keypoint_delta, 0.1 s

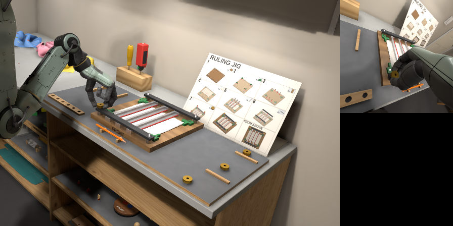R -204 566 1239, -1 100 1, 98 1 22, 21, tips 20 36 148, 31 76 150, 8 76 150, -13 51 69. Base. Camera 1406, 5 42 91, 99 -12 0

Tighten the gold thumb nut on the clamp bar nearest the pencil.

R500499500514500510486500491t501510498i499492498m500495498r500500500 B500500500
